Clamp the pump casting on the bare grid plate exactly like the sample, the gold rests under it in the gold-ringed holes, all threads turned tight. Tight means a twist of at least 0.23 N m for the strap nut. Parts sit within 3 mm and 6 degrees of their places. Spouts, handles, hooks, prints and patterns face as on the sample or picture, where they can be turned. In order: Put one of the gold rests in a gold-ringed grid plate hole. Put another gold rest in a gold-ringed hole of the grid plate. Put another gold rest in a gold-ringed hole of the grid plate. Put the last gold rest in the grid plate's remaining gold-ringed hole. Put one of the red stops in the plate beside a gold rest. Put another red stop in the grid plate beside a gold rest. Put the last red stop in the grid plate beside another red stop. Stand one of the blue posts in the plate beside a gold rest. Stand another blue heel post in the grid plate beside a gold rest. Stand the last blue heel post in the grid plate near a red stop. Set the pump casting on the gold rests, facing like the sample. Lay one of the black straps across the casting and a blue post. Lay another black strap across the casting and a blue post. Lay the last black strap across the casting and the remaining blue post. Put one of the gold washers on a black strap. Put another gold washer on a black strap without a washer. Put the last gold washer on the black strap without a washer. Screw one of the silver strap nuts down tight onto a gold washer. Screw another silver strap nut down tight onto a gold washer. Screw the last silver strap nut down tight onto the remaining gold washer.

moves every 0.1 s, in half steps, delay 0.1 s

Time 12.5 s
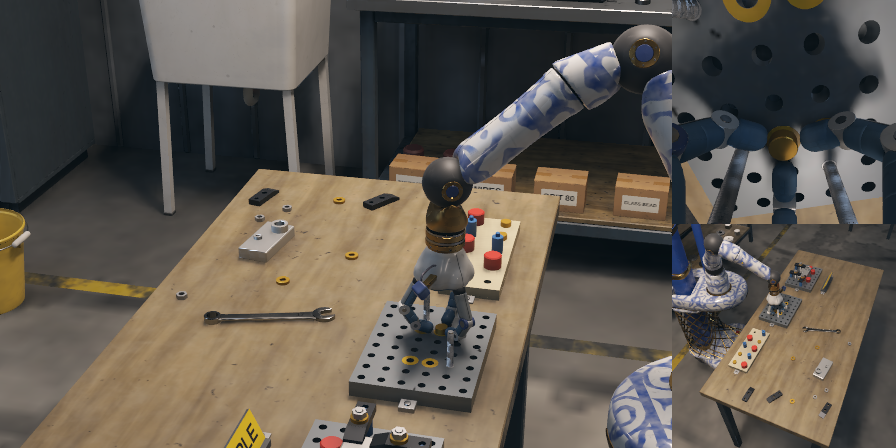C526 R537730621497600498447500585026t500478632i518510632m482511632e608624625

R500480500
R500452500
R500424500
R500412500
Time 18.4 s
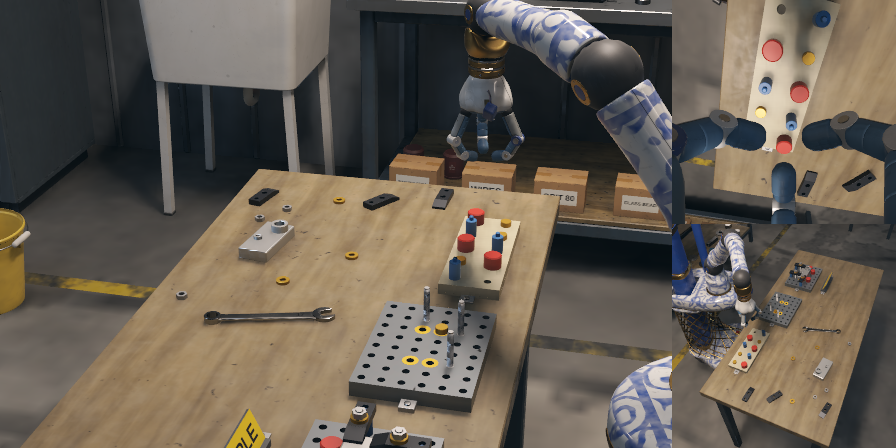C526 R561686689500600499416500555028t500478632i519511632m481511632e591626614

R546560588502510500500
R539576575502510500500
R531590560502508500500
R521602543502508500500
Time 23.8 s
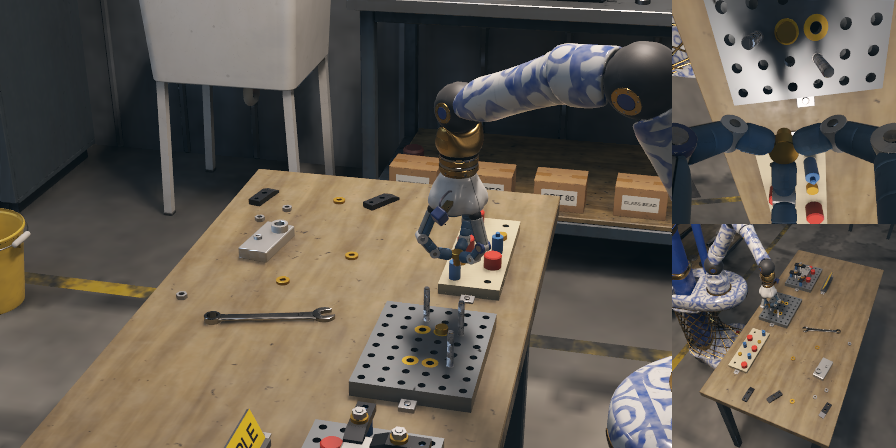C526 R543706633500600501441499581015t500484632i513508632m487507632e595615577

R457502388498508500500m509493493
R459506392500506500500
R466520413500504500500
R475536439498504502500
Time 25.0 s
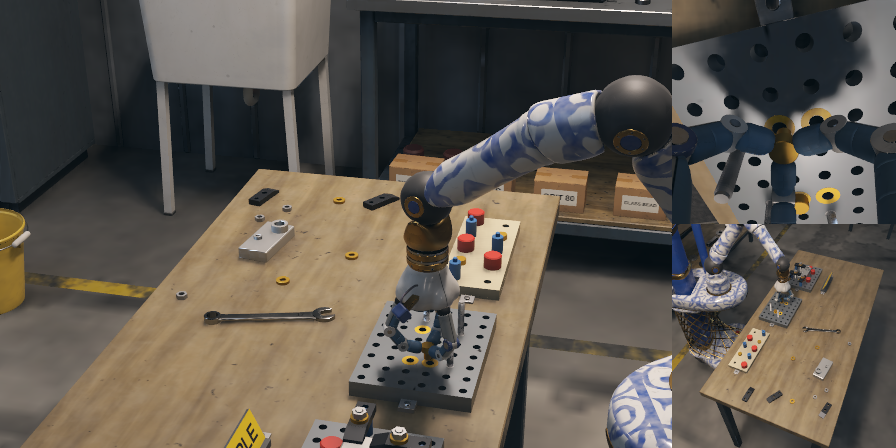C526 R530726600501600500448500585015t500484632i513508632m487507632e588621562

R502502498498500502500
R504506497
R504508499
R500508500
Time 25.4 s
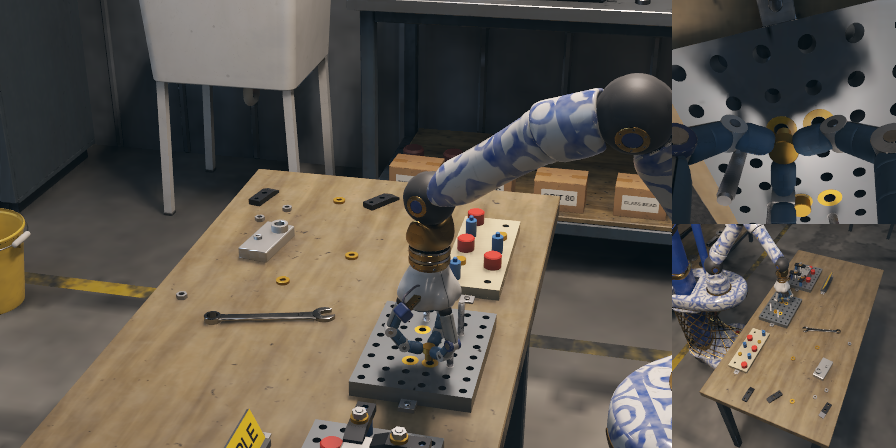C526 R531727599500600499448500585015t500484632i513508632m487507632e589620563

R500506500
R500506500
R500510500i492494494
R500512500
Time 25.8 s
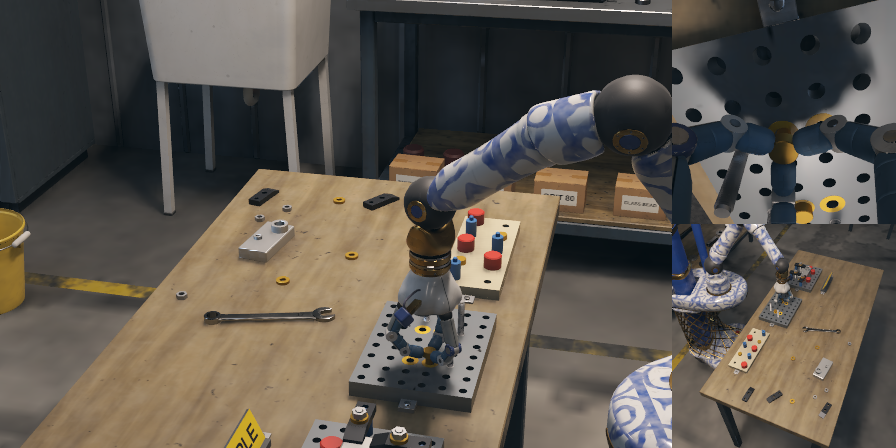C526 R531728599500600500448500585014t500484632i513508631m487507632e588621563

R498514500
R498516500
hold
hold
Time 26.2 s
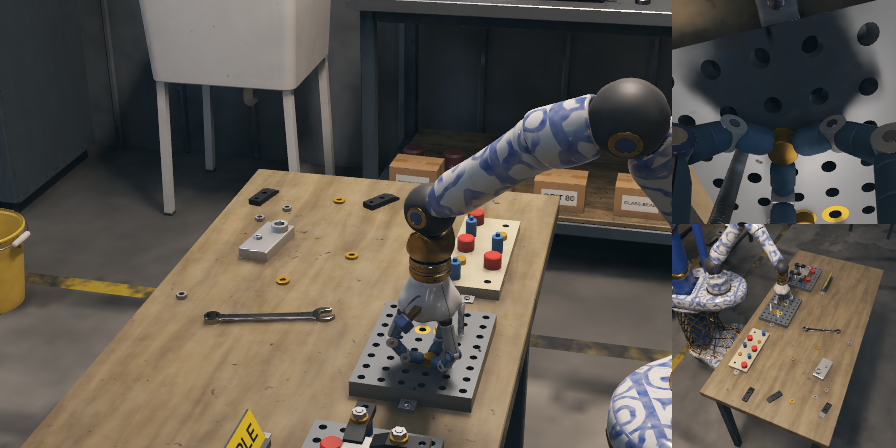C526 R531731599500600499448500585014t500484632i513507631m487507631e586622563

hold
Rt500504498i496497498m505497497
Rt500500499i499500500m501500500
Rt500499500i501500500m499500500
Rt500498500i501501500m499500500
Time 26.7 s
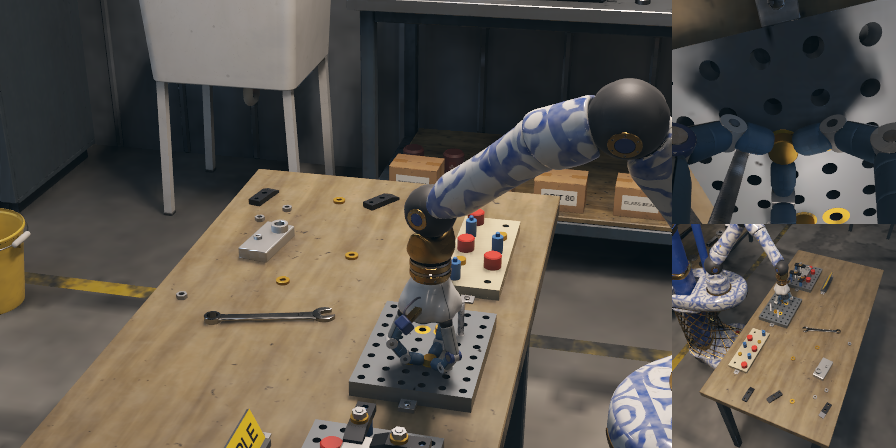C526 R531731599500600499448500585016t500483632i514508632m487507632e586622563

Rt500498499i502501499m498501499
Rt500497499i502501499m498501499
Rt500497500i503501500m497502500
Rt500499500i502501500m498501500
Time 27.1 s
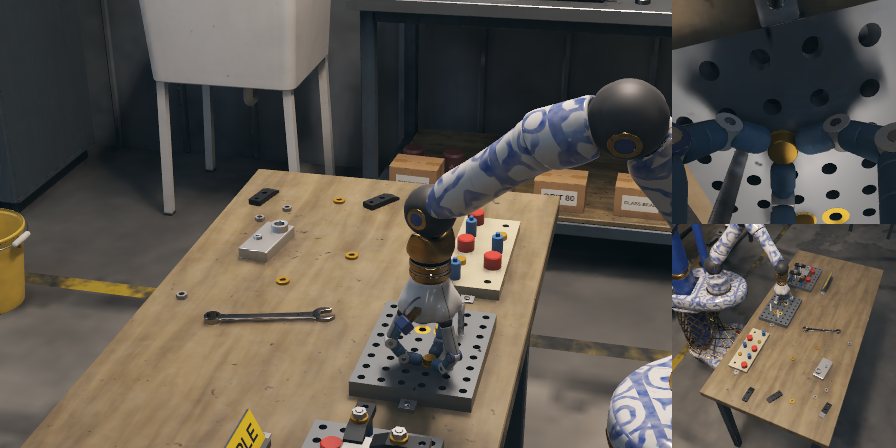C526 R531731599500600499448500585020t500481631i515509631m484508631e586622563

Rt500499501i502501501m498501501
Rm499501501
Ri501501501m499501501
hold
Rm499501500
R500492500
R500478500m499501500
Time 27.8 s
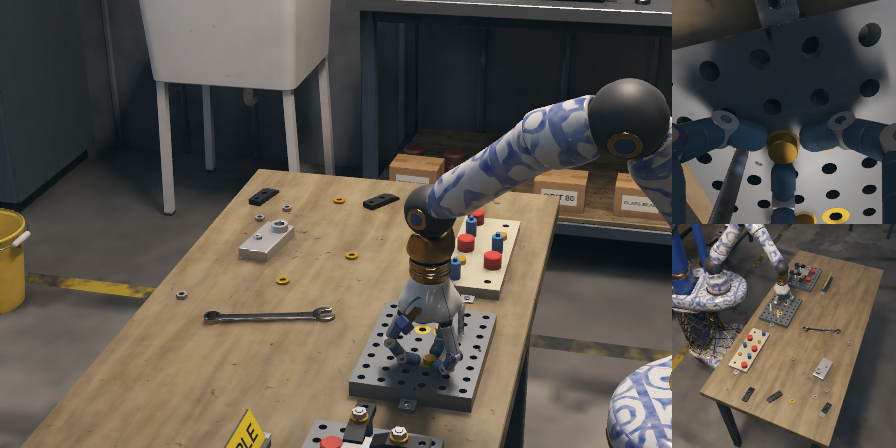C526 R531731599500600500448500585026t500479632i518510632m482510632e586622563

R500460500
R500440500
R502430502t500499500i501501500m499501500
R503434508
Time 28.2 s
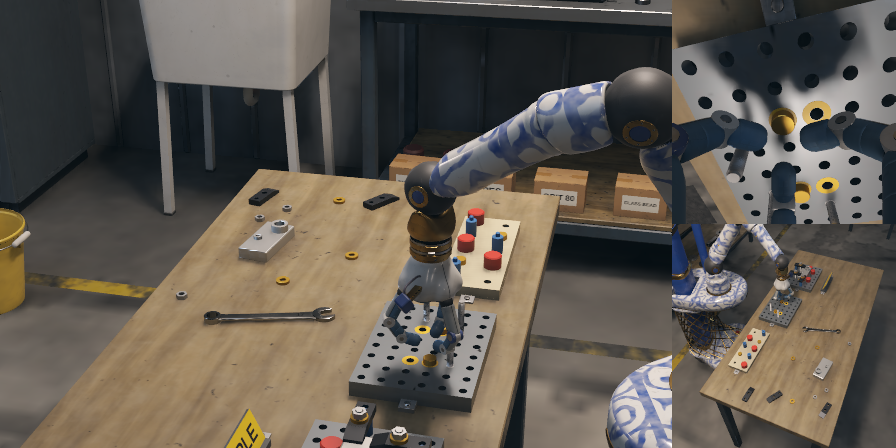C526 R531721599500600499448500585027t500479632i518510632m481511632e591619563

R512448530500498500500
R524464563500496500500
R535480591500496498500e500496532
R540494604500496498500e490502535
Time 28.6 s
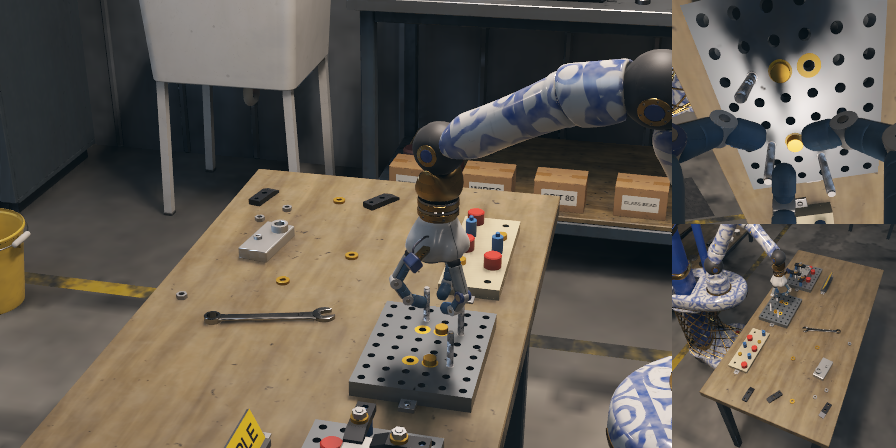C526 R535710609499600499446500584029t500478632i519511632m480511632e597614567

R543500608500494500500e487502541
R545500610500494500500e484504544
R545500610500494500500e482510546
R545500610502494500500
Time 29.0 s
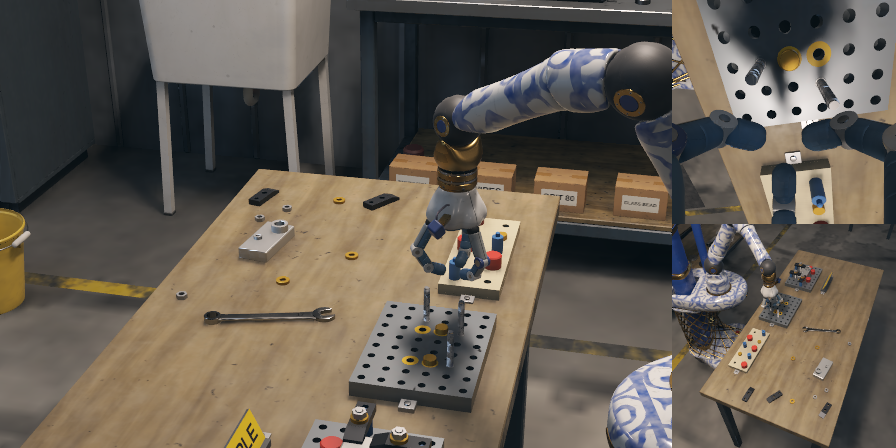C526 R544710633499600499442501582029t500478632i519511632m480511632e594615576

R545498610502494498500
R543498610502494498500
R543500610502494500500
R543500608502494500500
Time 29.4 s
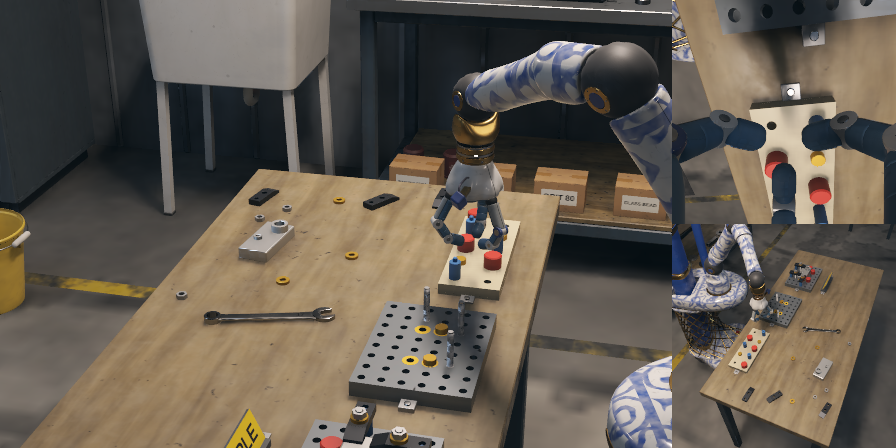C526 R553710658500600499438500579029t500478632i519511632m480511632e590619589

R545500610502494500500
R543500610502494500500
R543502610502494500500
R543508610502494500500e494546582
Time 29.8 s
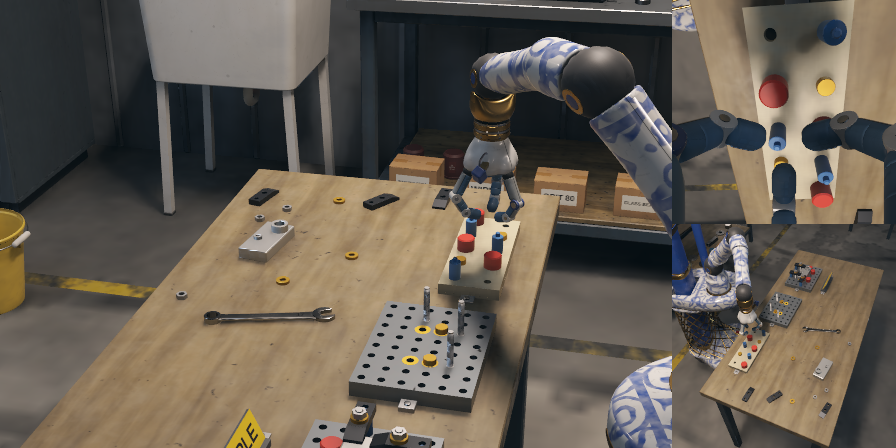C526 R563710683500600500435500576029t500478632i519511632m480511632e587625605

R539524595502494500500
R529548572502496500500
R517560544502498500500
R506560519
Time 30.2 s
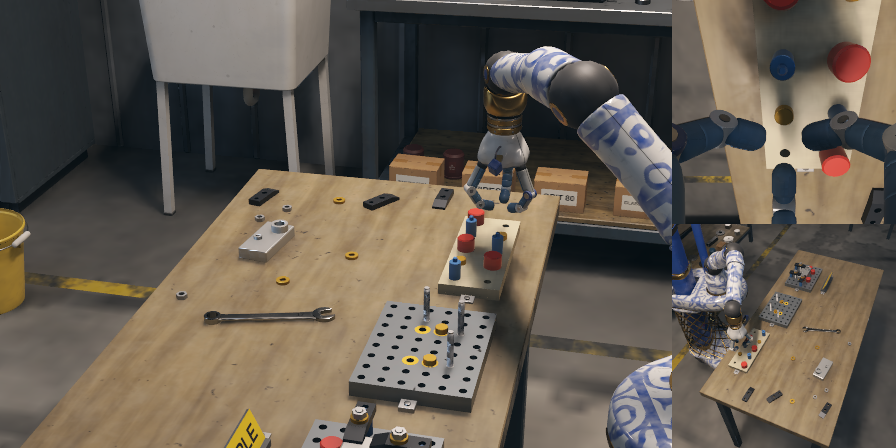C526 R571717701500600499432501573029t500478632i519511632m480511632e586635623

R502544502
R498520498
hold
hold
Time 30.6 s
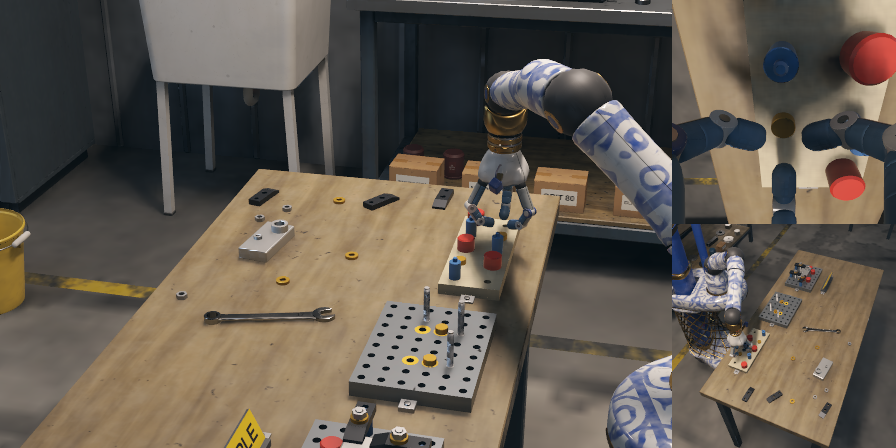C526 R571725703500600500432500573029t500478632i519511632m480511632e585639626

hold
R502506500
R502516500
R502526500
R500530500
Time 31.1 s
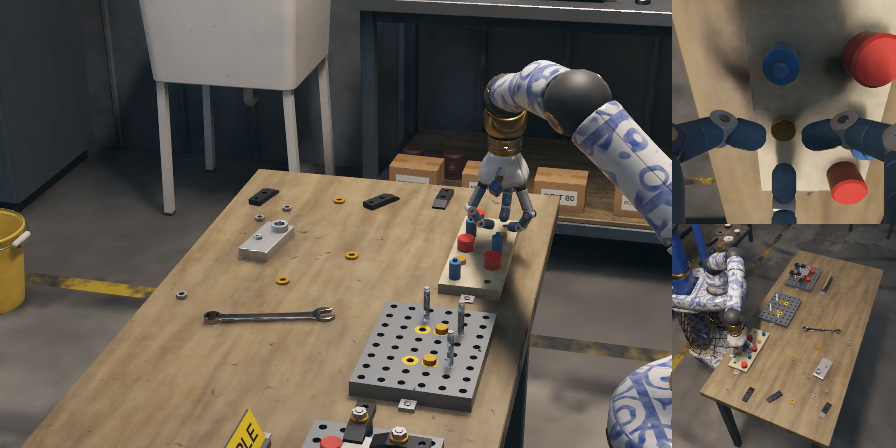C526 R571727703500600500432500573029t500478632i519511632m480511632e585640626

R500526500
R500518500500498500500
hold
R500502500
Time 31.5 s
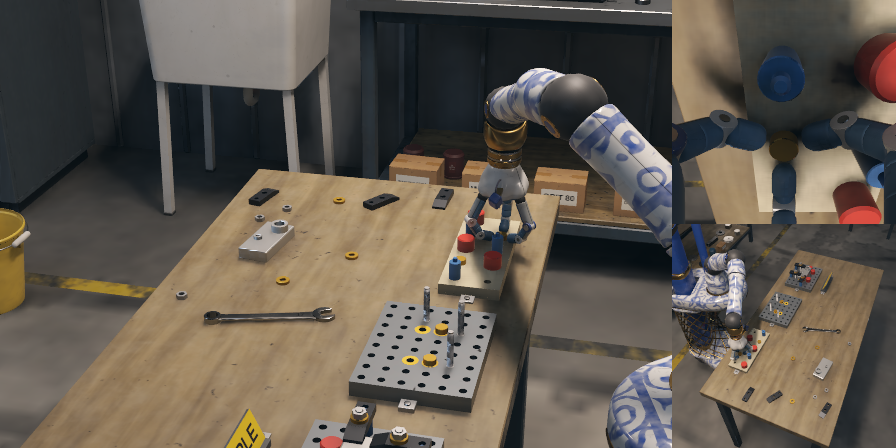C526 R571732703500600500432500573029t500478632i519511632m480511632e584642627

Rt500503500i498499500m502499500
Rt500505501i496498501m504498501
hold
Rt500504500i497498500m504498500
Rt500504500i496497500m504497500
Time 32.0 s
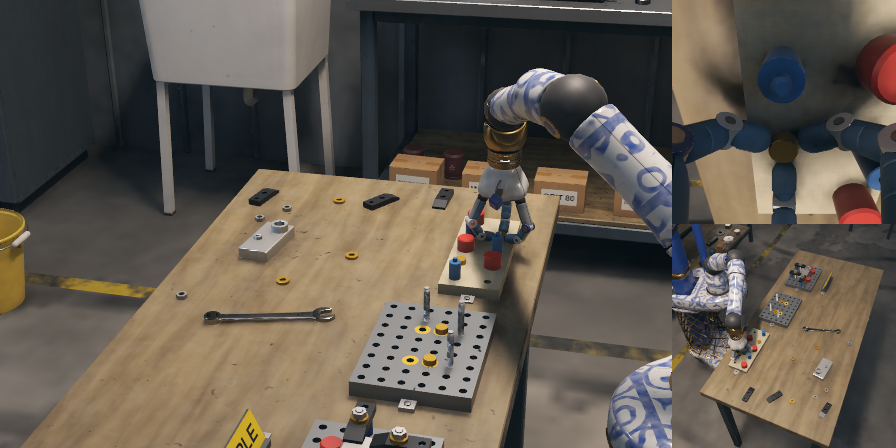C526 R571732703500600500431500573022t500482633i516510632m483510633e584642627

Ri496497500m504497500
Rt500498500i501500500m504497500
Rt500501498i497498497m503498497
Rt500505496i493496495m507496495
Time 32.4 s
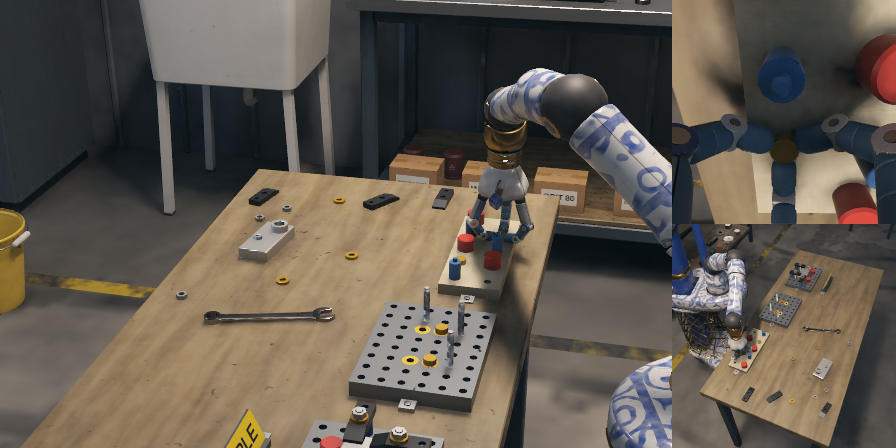C526 R571732703500600500431500573017t500484633i514508633m486508633e584642627

Rt500509495i489494493m509495493
Rt500506497i491495495m507496495
hold
Rm508496495
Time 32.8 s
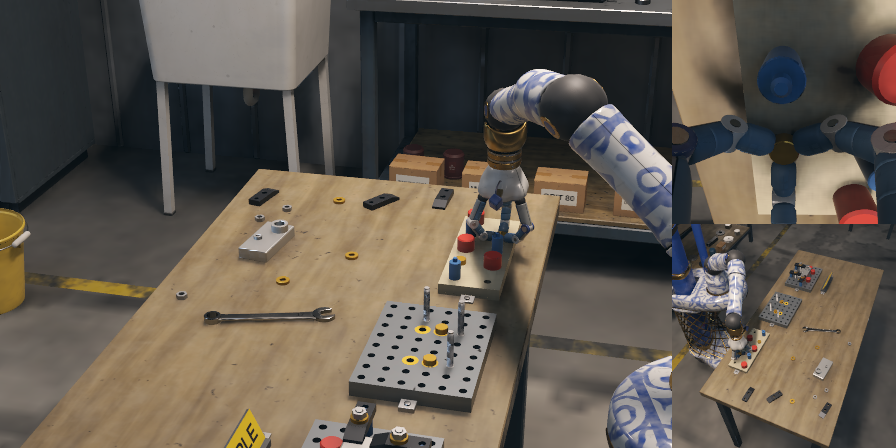C526 R571733703500600500431500573015t500484632i514508631m487507632e584642627

Rt500506497
hold
R500498500
R500490500t500506496i491495494
R500478500m509495494
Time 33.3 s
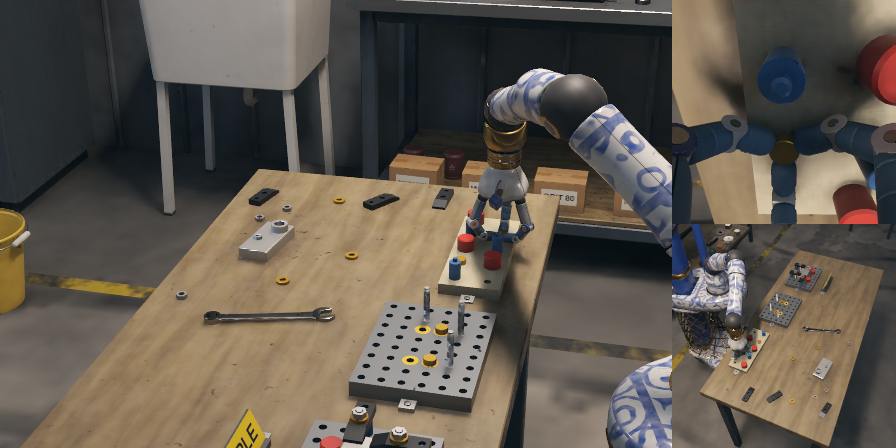C526 R571732703500600500431500573015t500485632i514508632m487507632e584642627

R500466500
R498454500
R497434496500504500500e506480485
R494420487500508500500e505474476
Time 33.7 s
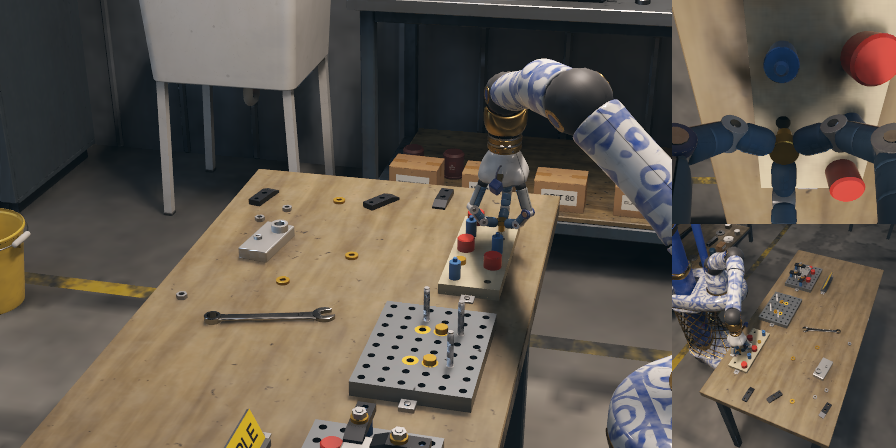C526 R571724703500600500432500573015t500485632i514508632m487507632e586639626

R481420461500512500500e503464458
R466432433500518500500e498456437
R453456408500522500500e492456420
R445480392498524500500
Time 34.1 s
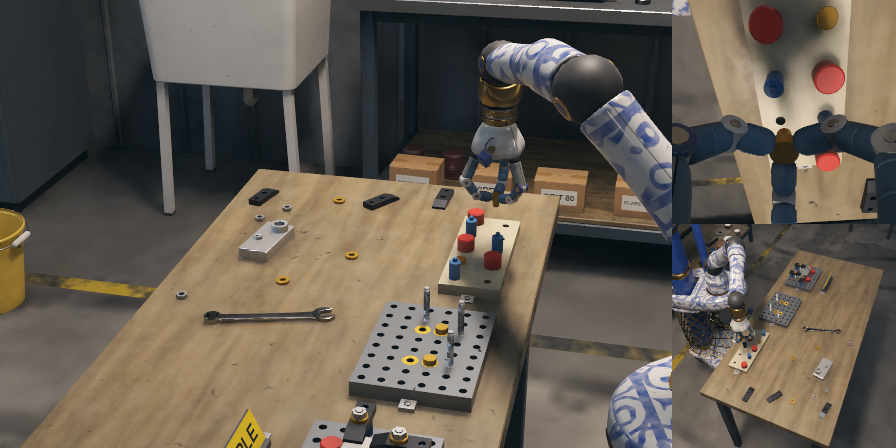C526 R566708692500600501440499580015t500485632i514508632m487507632e586631616

R441494388498526500500
R441500388498528500500
R441500388500528500500
R439500388500526500500
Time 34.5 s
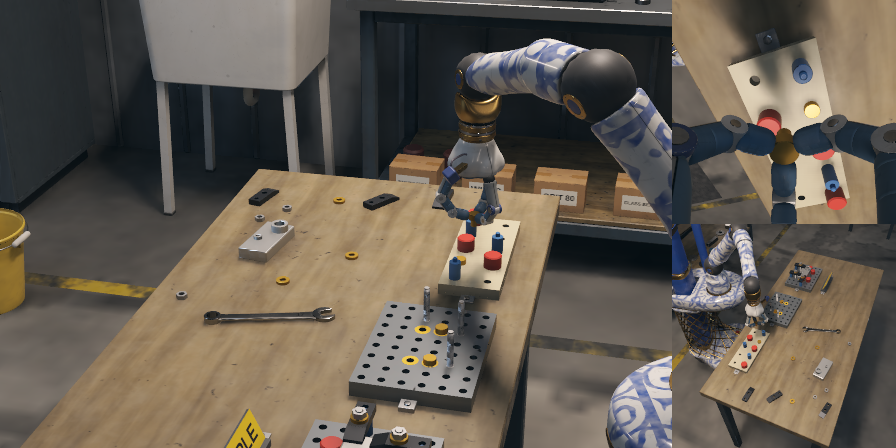C526 R553707667500600501458499591015t500485632i514508632m487507632e585623597

R441500388498526500500e499490427
R441500388498526500500e499496429
R441500388498526500500
R443502390498524500500
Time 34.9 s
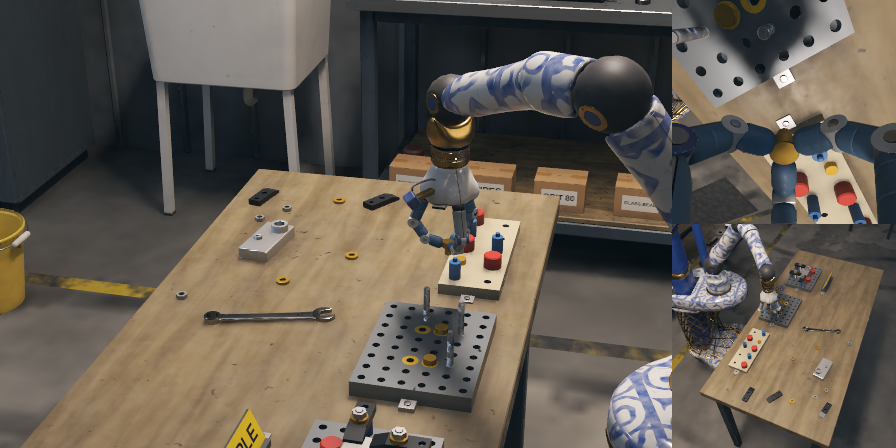C526 R540707642500600501476499597015t500485632i514508632m487507632e586620580

R451516407500520500500
R462532429500514500500
R479552461498508502500
R494568487498504502500
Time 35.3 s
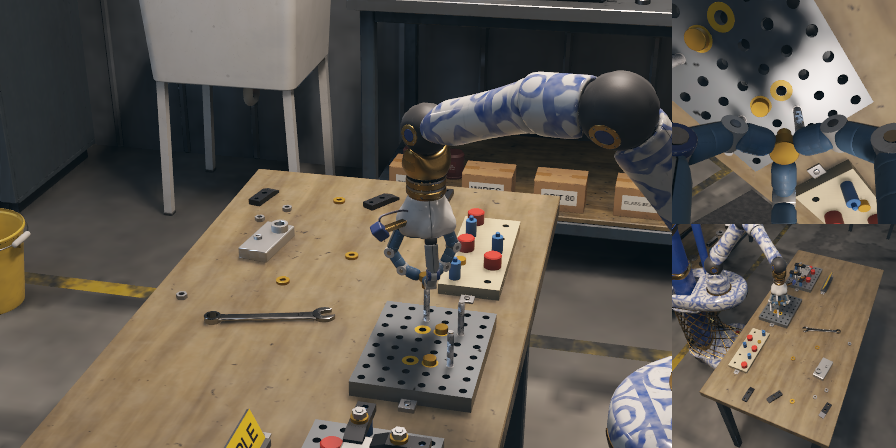C526 R530712623500600501489499599015t500485632i514508632m487507632e585622569

R500568500
R500558500
R502534502e484514496
R502510500i491494494e493506495
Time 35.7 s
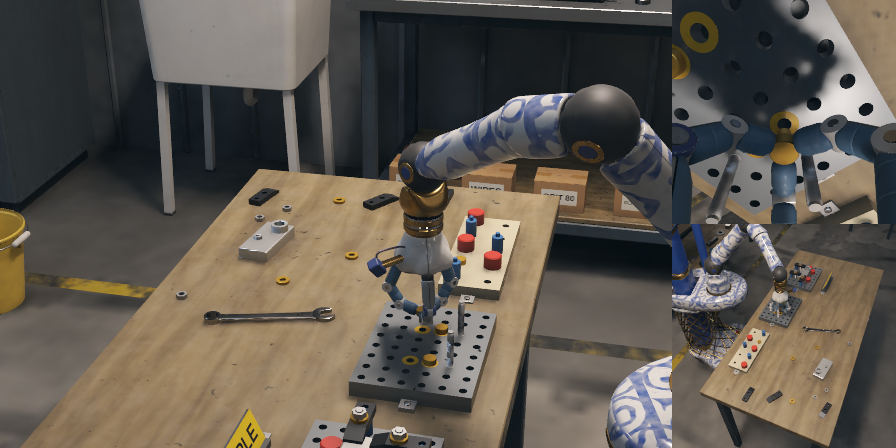C526 R530726623500600500491500600015t500485632i514508632m487507632e580626569

hold
hold
R498502502500500502500
R498506502500500504500
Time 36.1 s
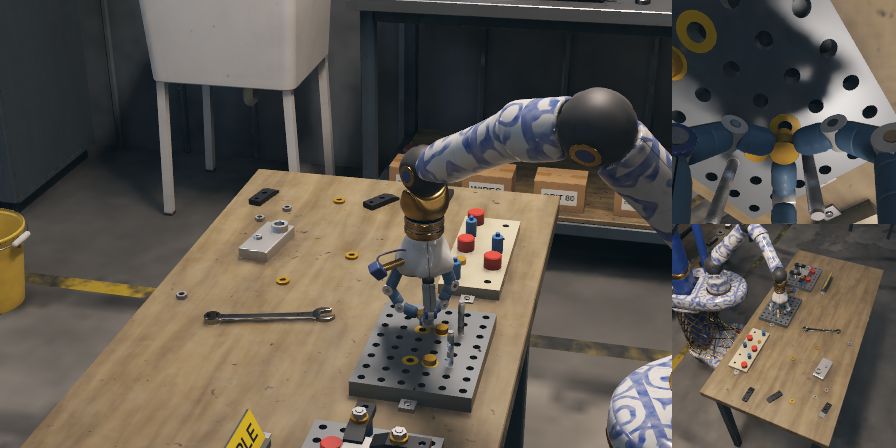C526 R530726623499600500491500600015t500485632i514508632m487507632e579627569

R500508500
R500506500
R500506500
R500508500
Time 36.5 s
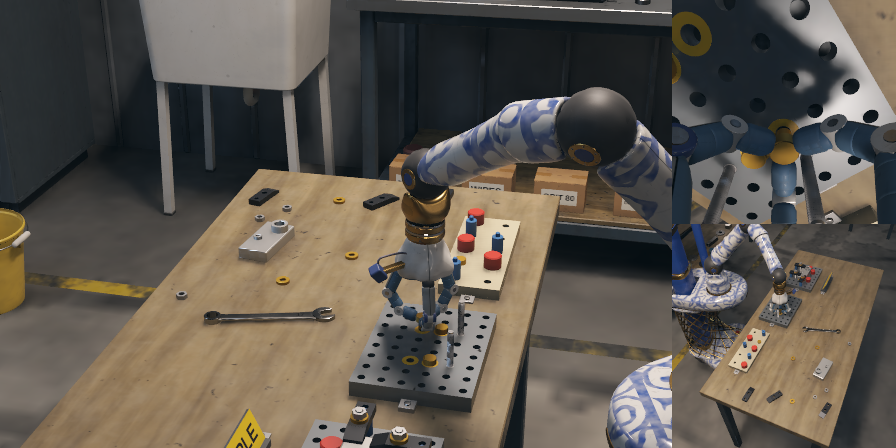C526 R530728623498600500491500600015t500485632i514508632m487507632e579627569

R500510500
R500510500
R500512500
R500510500
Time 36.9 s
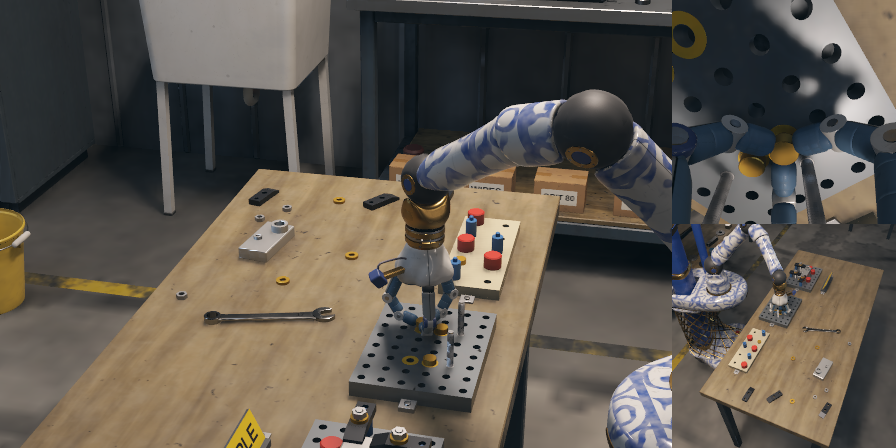C526 R530730623498600500491500600015t500485631i514507631m487507631e578627569

hold
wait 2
Rt500503499i495497497m504497498
Rt500500499i499500500m501500500
Rt500499500i501500500m499500500
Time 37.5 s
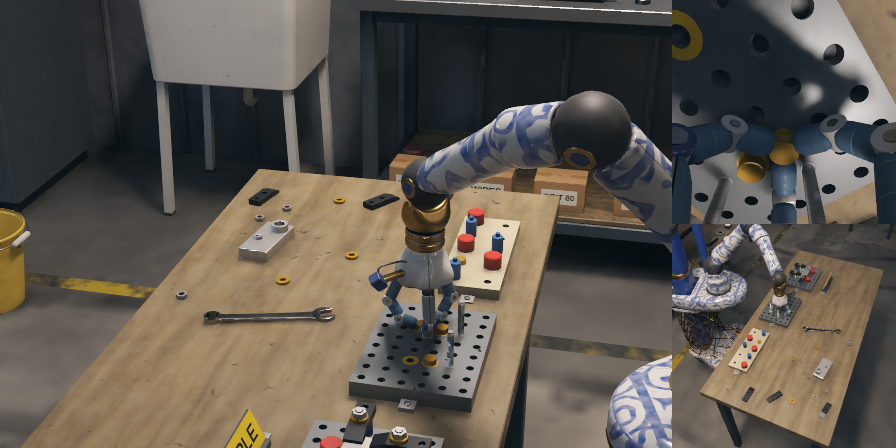C526 R530731623498600500491500600015t500484631i514507632m487507631e577628570

R500500500t500498500i501501500m499501500
Ri502501499m498501499
Rt500497499i502501499m498501499
Ri502501499m498502499
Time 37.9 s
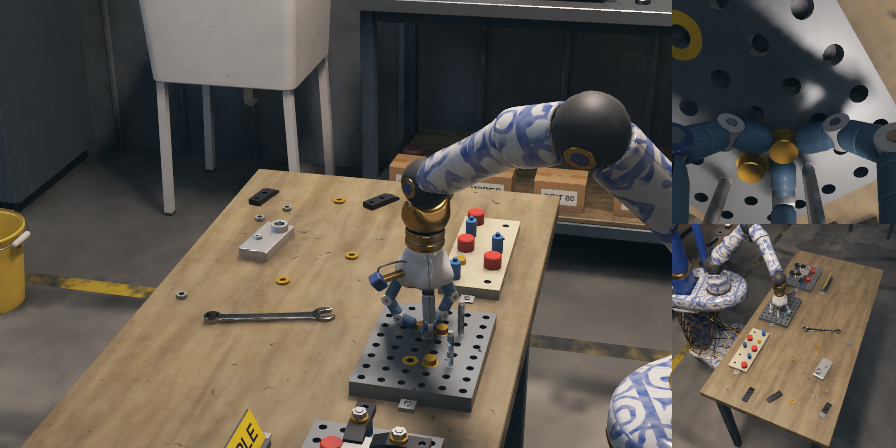C526 R530731623498600500491500600019t500482632i515509632m485508632e577628570

Rt500498500i502501500m498502500
Rt500499501i502501501m498501501
Rt500499501m498501501
Rt500499501i501501501
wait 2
R500484500
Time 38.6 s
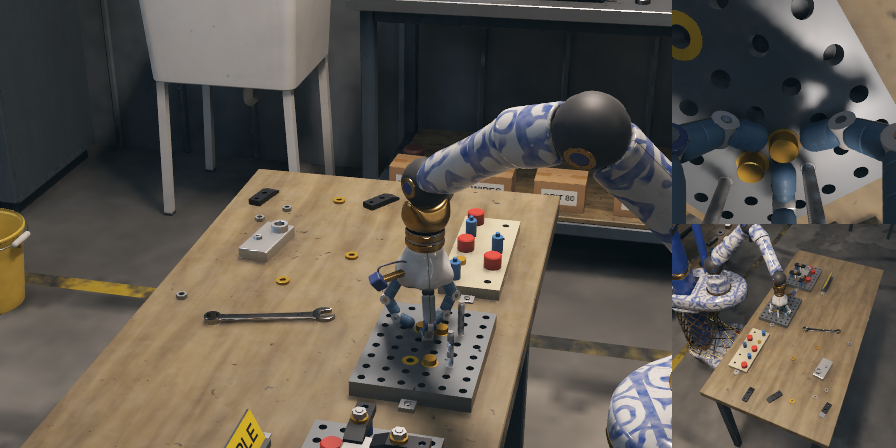C526 R530731623498600500491500600026t500479632i518510632m482510632e577628570

R500466500
R502446500
R502432502t500499500i501501500m499501500
R501430506
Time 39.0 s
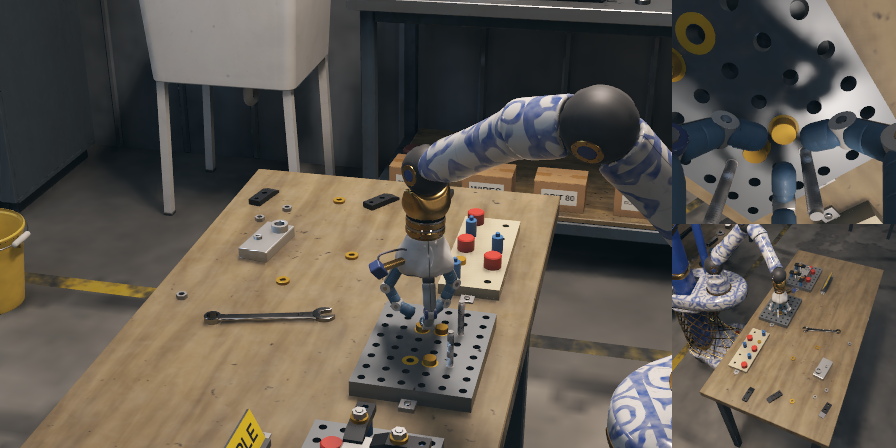C526 R530724623498600500491500600026t500479633i518510632m482510632e580625569

R508440519500498498500
R518458553
R530476584500496498500
R538490603e483512554
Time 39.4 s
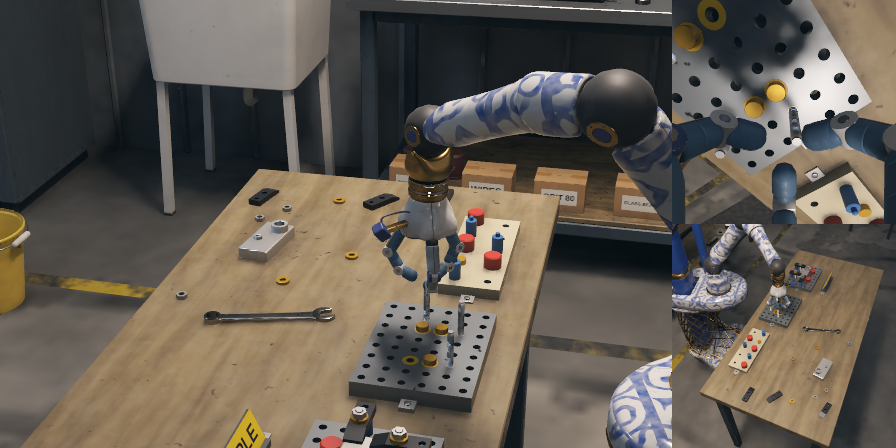C526 R532711629498600500490500599028t500478632i519511632m481511632e585621572

R541496612500496500500e479518560
R540498614500494500500
R540500614500494498500
R542506614502494498500
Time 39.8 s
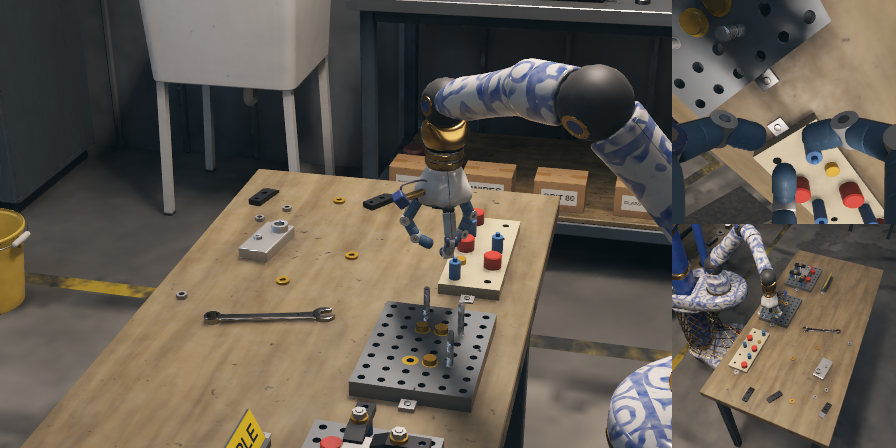C526 R540710652499600499486500599029t500478632i519511632m481511632e581625586

R539514608502494498500
R531536589
R522556563502498500500
R512562532
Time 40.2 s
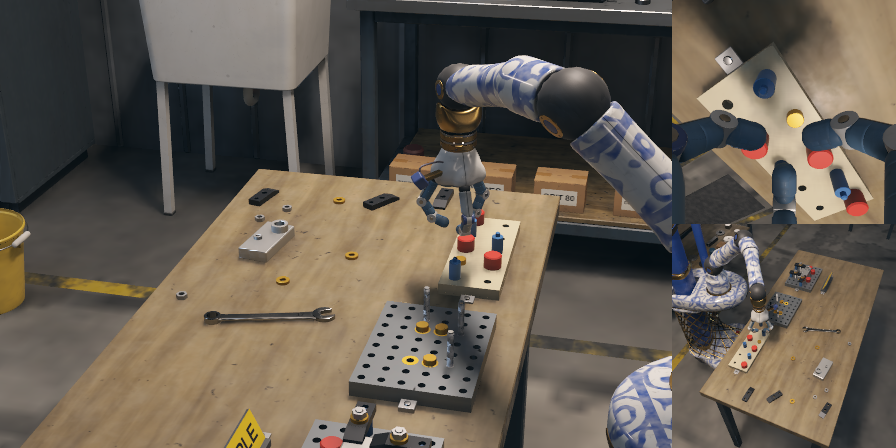C526 R549714676500600500482500598029t500478632i519511632m481511632e578632603

R505556511502498500500
R500534500
hold
hold
